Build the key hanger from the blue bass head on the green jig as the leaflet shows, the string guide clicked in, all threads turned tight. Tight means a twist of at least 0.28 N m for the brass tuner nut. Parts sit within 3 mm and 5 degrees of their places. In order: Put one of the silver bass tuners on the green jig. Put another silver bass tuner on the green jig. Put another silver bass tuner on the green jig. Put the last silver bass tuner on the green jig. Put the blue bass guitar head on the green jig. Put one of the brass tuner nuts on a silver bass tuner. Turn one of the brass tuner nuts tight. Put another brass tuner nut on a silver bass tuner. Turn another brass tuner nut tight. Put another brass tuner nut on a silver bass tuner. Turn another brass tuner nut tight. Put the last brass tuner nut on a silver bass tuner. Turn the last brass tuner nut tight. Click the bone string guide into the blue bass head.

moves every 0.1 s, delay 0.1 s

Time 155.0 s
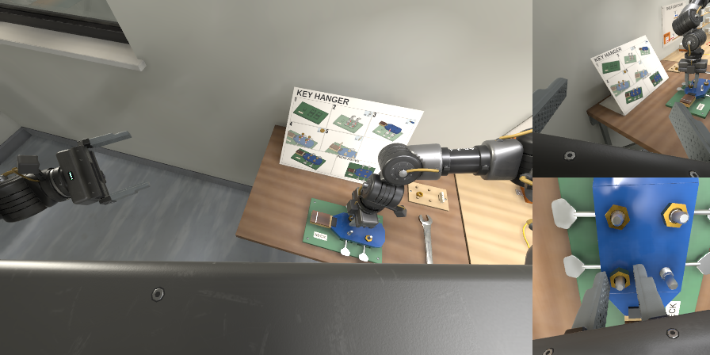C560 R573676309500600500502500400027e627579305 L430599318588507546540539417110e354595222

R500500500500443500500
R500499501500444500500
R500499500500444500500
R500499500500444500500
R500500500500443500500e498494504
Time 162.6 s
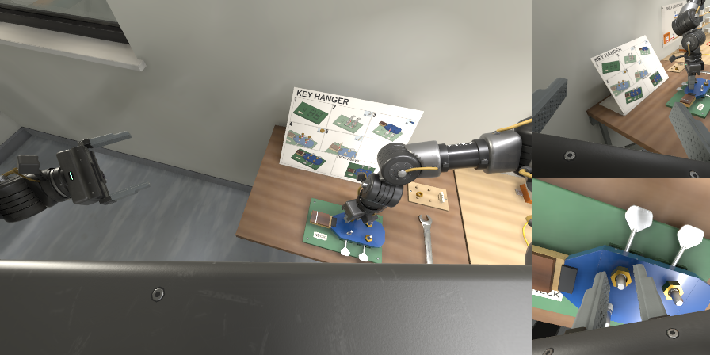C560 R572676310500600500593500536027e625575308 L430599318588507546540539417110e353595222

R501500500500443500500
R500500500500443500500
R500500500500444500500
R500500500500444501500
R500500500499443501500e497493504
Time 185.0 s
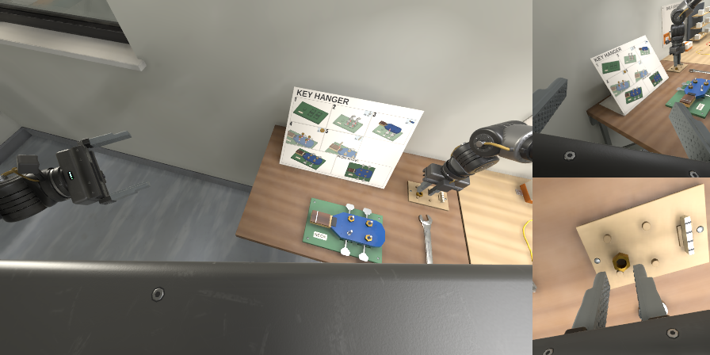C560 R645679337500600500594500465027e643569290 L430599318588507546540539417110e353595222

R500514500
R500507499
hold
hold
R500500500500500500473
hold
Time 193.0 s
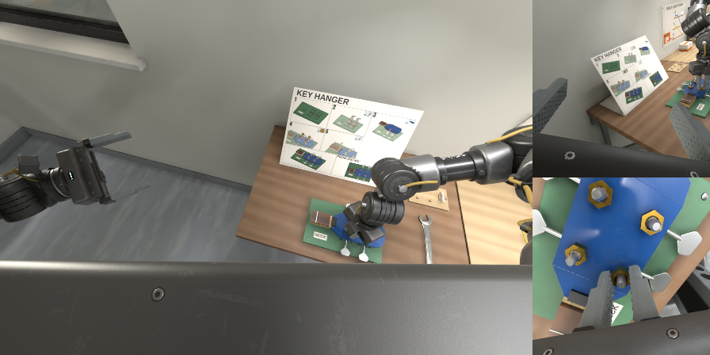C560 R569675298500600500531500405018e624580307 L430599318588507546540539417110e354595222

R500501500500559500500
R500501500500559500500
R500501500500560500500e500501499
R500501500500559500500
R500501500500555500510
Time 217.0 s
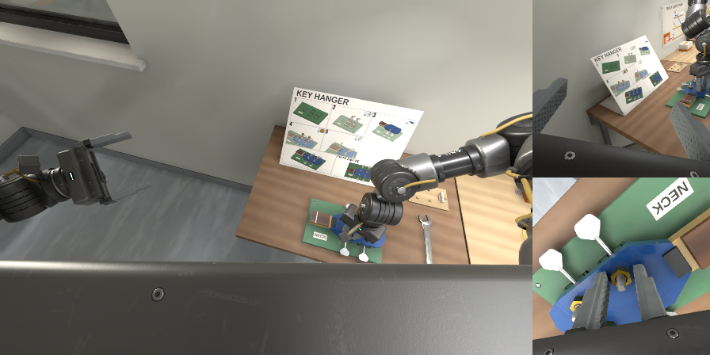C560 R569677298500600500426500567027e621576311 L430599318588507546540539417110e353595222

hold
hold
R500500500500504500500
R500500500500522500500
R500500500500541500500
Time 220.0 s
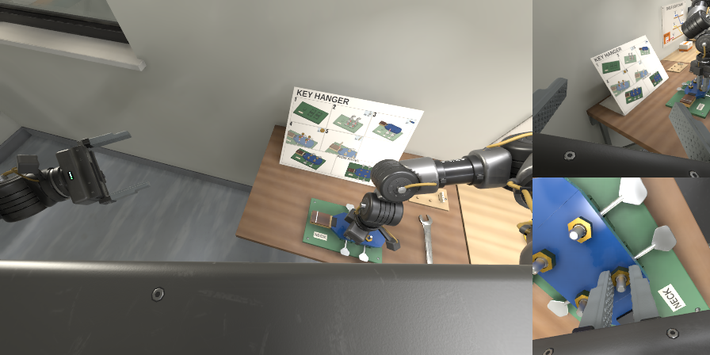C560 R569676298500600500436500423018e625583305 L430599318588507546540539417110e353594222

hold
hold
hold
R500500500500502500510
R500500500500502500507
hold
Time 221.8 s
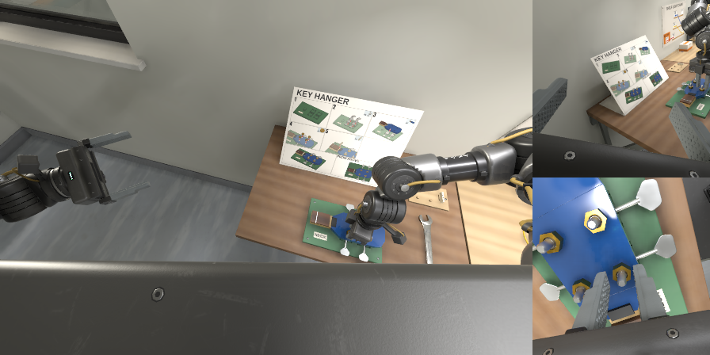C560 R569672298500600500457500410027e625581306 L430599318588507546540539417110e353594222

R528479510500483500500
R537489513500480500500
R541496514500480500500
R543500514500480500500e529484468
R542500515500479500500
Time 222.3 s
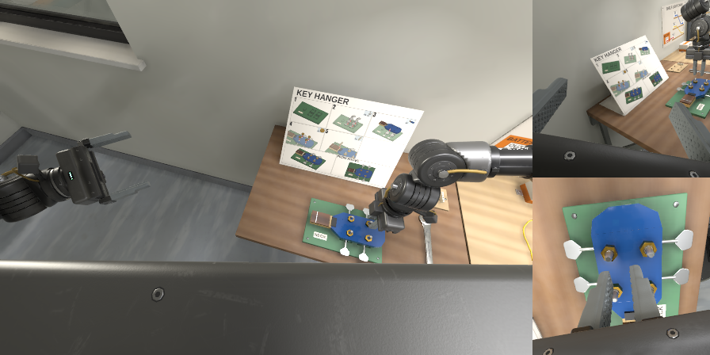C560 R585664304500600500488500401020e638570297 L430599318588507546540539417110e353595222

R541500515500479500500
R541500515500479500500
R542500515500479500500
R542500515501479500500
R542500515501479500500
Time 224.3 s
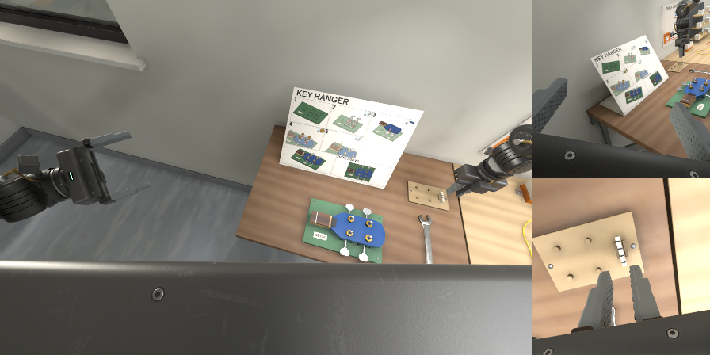C560 R664672332500600500596500472020e647564285 L430599318588507546540539417110e353595222

hold
R500499500
hold
hold
R501510503
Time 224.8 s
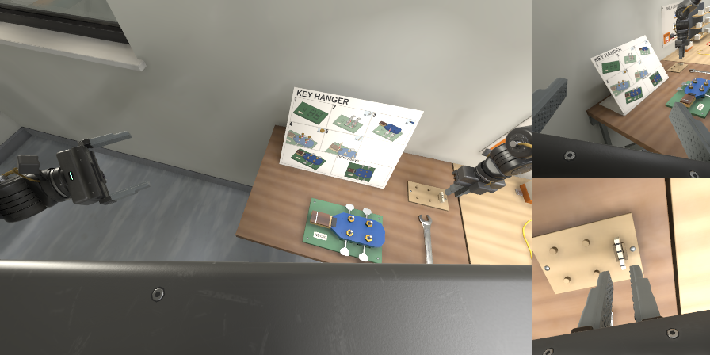C560 R664673332500600500596500472020e647565286 L430599318588507546540539417110e353595222

R502519505500501500500
R502522505
R501519504500501499500
R500516502
R500513500
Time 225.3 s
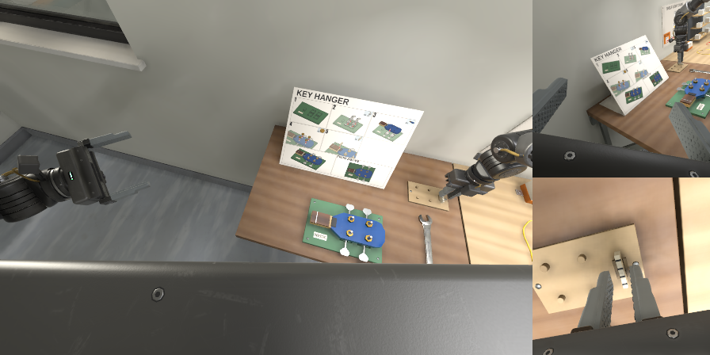C560 R665681334500600499596500471020e642572290 L430599318588507546540539417110e353595222

hold
R500502500
R500500500
R500500500500500500480
hold
hold
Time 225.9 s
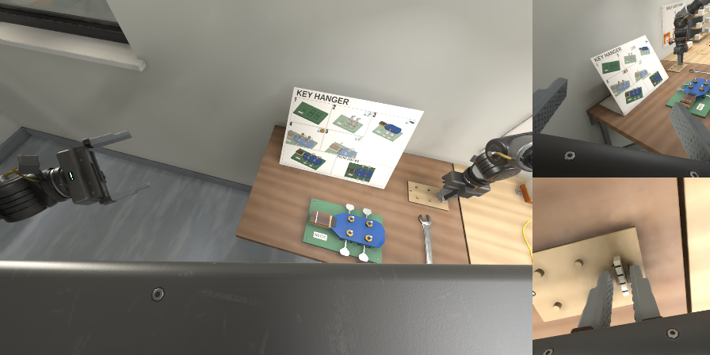C560 R665684334500600500596500471016e641575291 L430599318588507546540539417110e353595222

hold
hold
hold
R500484500
R499467500
R494456498e518464485
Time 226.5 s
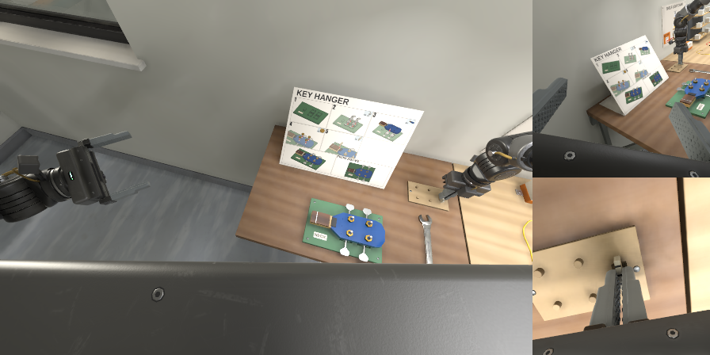C560 R665682334500600500596499471005e642573290 L430599318588507546540539417110e353595222

R485456495e517465483
R469469492
R454483490
R445495488
R442499487
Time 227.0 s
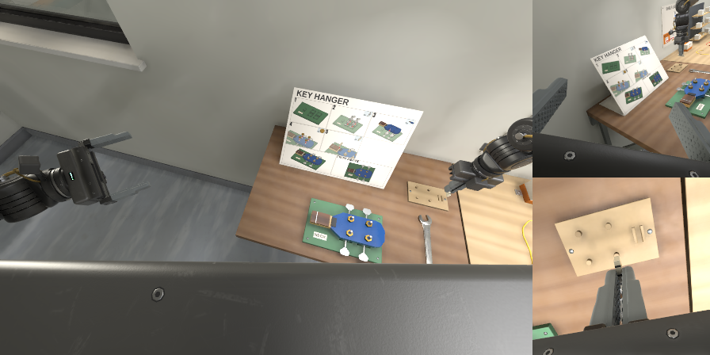C560 R653665331501600500596499471005e650559282 L430599318588507546540539417110e354595222

R442500486
R442500487e497500506
R442500487e494501512
R443500487500499501500e491503516
R443501487
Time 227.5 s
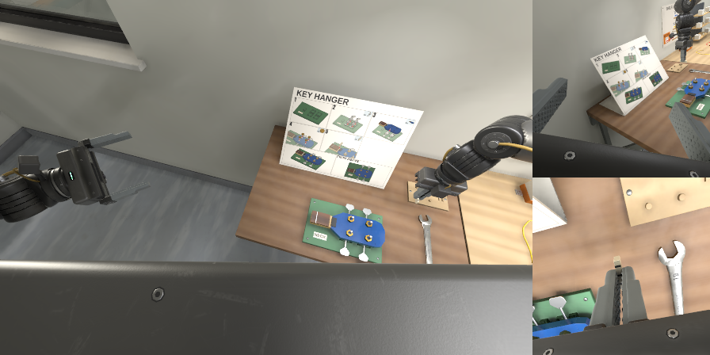C560 R624664325501600500596499471005e649559283 L430599318588507546540539417110e353595222

R443500487
R443500486
R443500487
R442501487e470509537
R442500487
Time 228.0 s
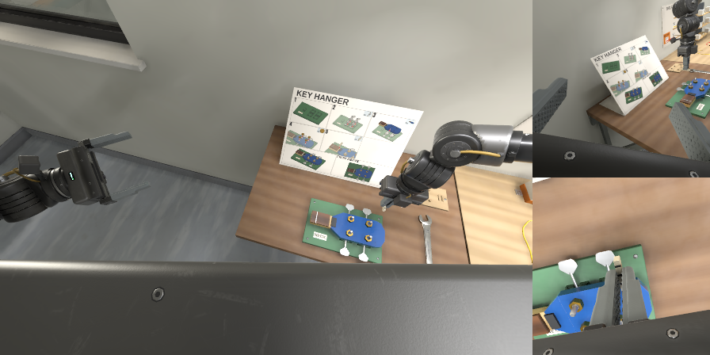C560 R594664318500600500596500472005e641563295 L430599318588507546540539417110e353595222

R443499487
R443500487
R446502488
R450506488
R464516491500499500500e461517520
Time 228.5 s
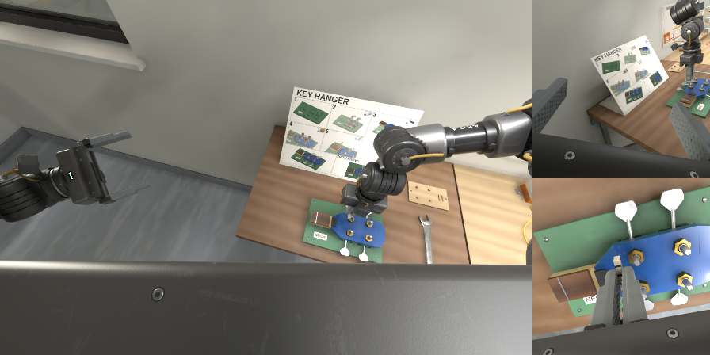C560 R565664311500600500596500472005e620569314 L430599318588507546540539417110e353594222

R481523495
R494518499
hold
hold
hold
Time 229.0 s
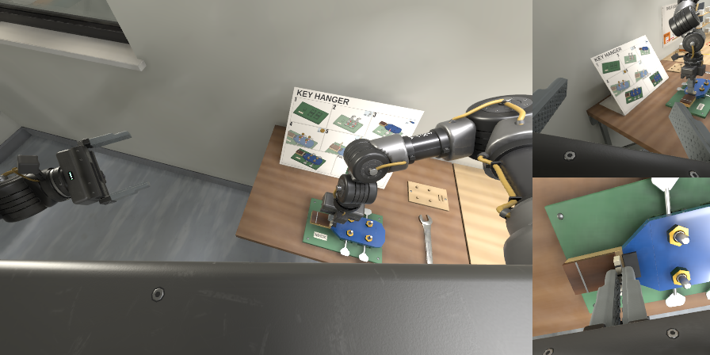C560 R555672308500600500596500472005e609576319 L430599318588507546540539417110e353594222

hold
hold
R500505499
R500509499
R500511499
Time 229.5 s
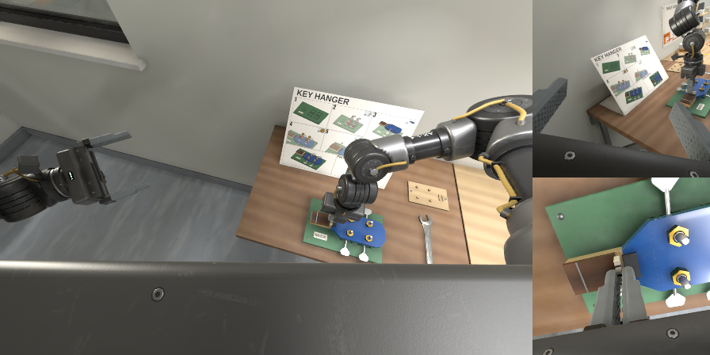C560 R555672308500600500596500472005e609576319 L430599318588507546540539417110e354594222

R500509500
R500505500
R500502500
hold
hold
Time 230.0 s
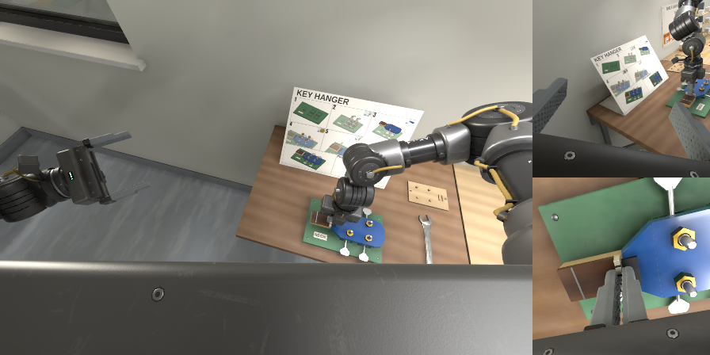C560 R555675308500600500596500472005e609579318 L430599318588507546540539417110e353595222

R500504500
R500507500
R500509500
R500511500
hold
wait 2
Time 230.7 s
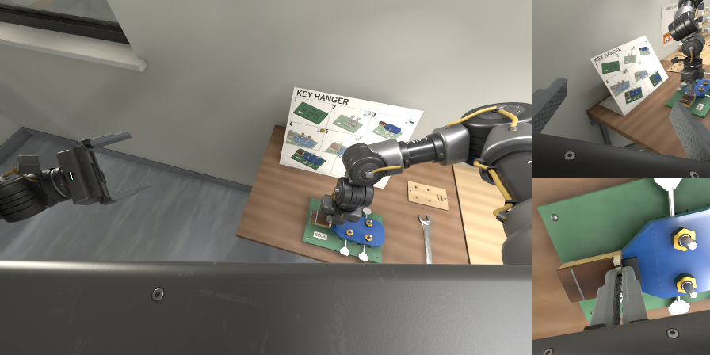C560 R555676309501600500596500473005e609579319 L430599318588507546540539417110e354595223

R500508500
R500504500
R500501500
R500498500
R500497500
hold
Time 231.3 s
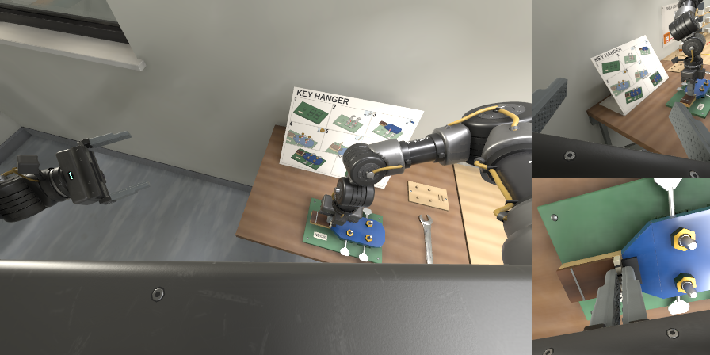C560 R555675308500600500596500473005e609579318 L430599318588507546540539417110e353594222

hold
hold
hold
R499500500
R499502500
hold
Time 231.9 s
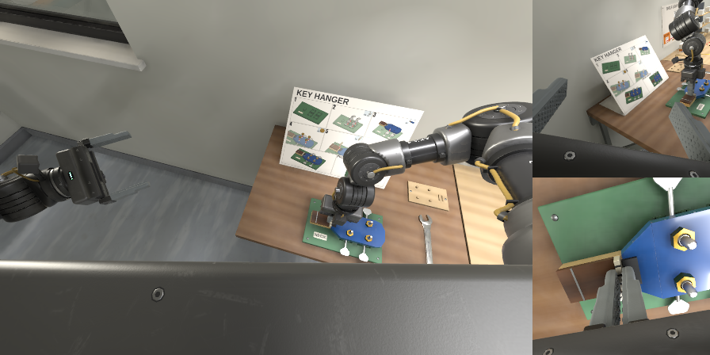C560 R555675308500600500596500472005e609579318 L430599318588507546540539417110e353594222

hold
R500501500500499501515
hold
R500501500500500500500
hold
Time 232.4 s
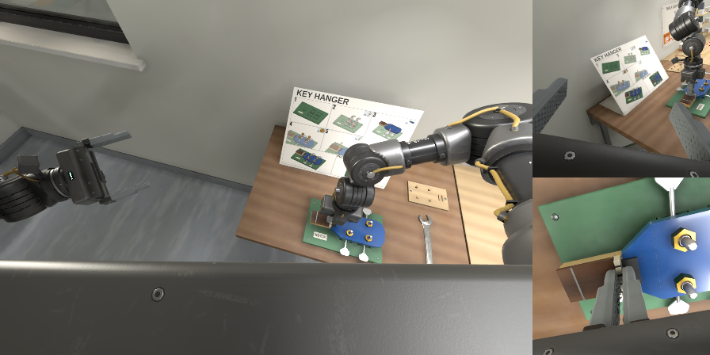C560 R555676308500600500596500473013e609579318 L430599318588507546540539417110e353594222

R500500499
hold
hold
R500500500
hold
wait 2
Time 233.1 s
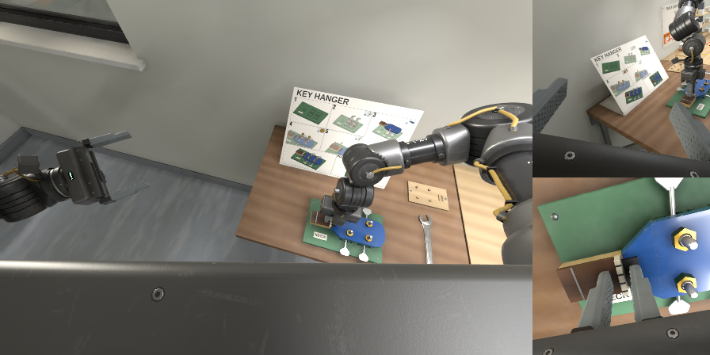C560 R555676308500600500596500473020e609579318 L430599318588507546540539417110e353594222

R500487500
R501472500500500500540
R505462501501498500540
R510461503503495499540e507466505
R518465505506491498540e509460504
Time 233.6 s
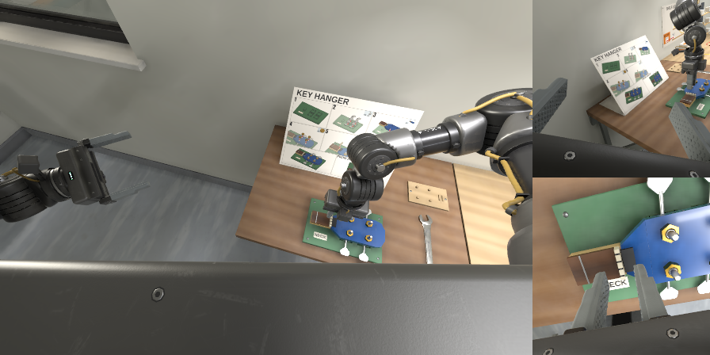C560 R556664308500600501597500475035e610573319 L430599318588507546540539417110e354595222

R525471506509487498538e515465497
R529477506510486498500e525476489
R529480507510486499500e531482481
R529480507510486500500e537485473
R527480507510486500500e541490467
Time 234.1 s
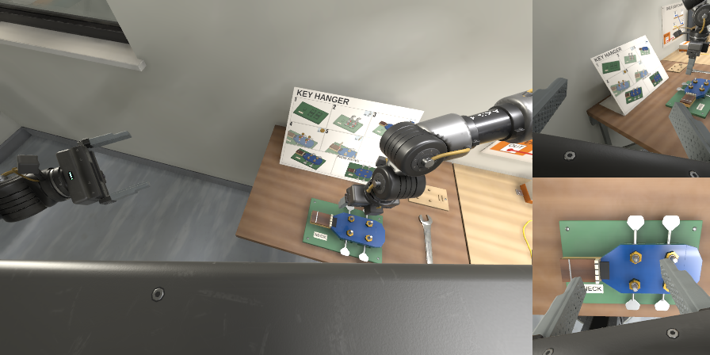C560 R569650312500598518600500497080e620557316 L430599318588507546540539417110e354595222

R525481505509487500500e542494462
R522483506509489500500e538495461
R514491503506494500500
R505496501
R500499501500499500500
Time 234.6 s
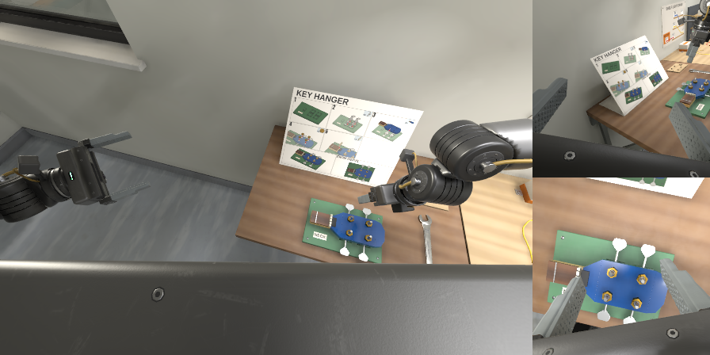C560 R579643314496595531599500515080e638554299 L430599318588507546540539417110e353595222

R499500501
hold
hold
hold
hold
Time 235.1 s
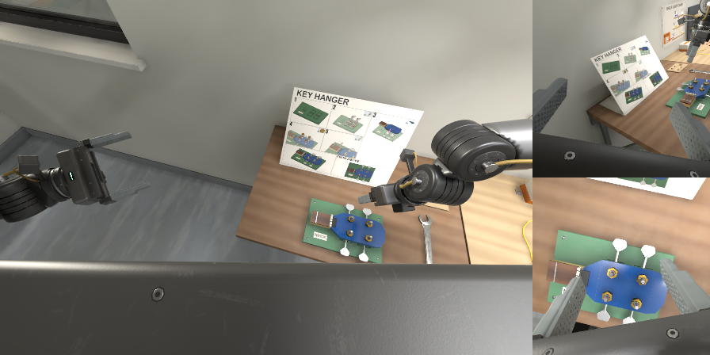C560 R579643314495595531599500516080e639554298 L430599318588507546540539417110e353595222

hold
hold
hold
R500500500
hold
hold
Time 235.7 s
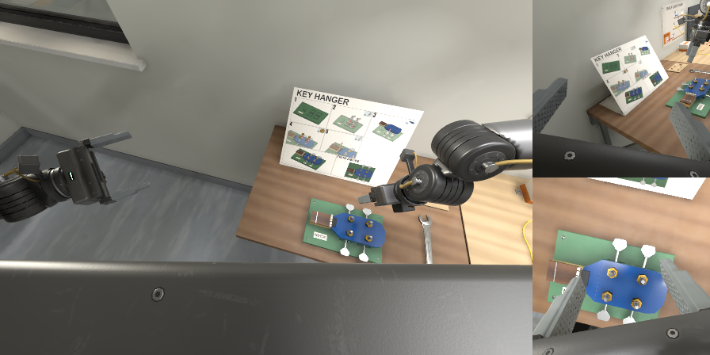C560 R579643314496595530599500516080e639554298 L430599318588507546540539417110e353595222

hold
hold
hold
hold
hold
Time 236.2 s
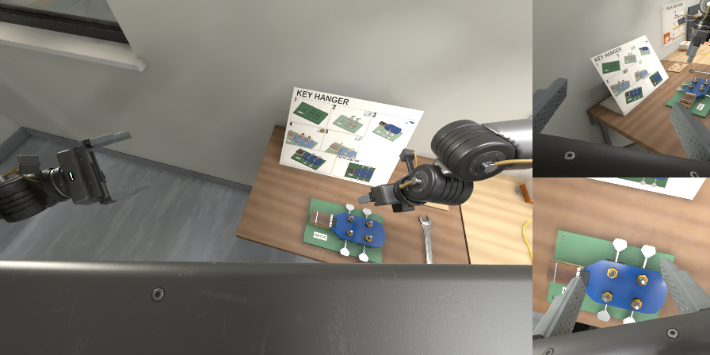C560 R579643314496595530599500516080e639554298 L430599318588507546540539417110e353595222

hold
hold
hold
hold
hold
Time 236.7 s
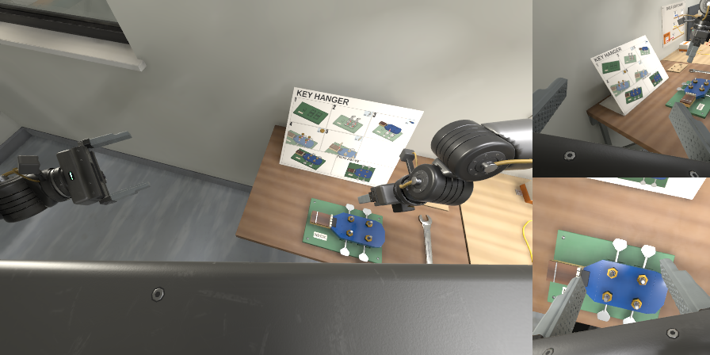C560 R579643314496595530599500516080e639554298 L430599318588507546540539417110e353595222

done
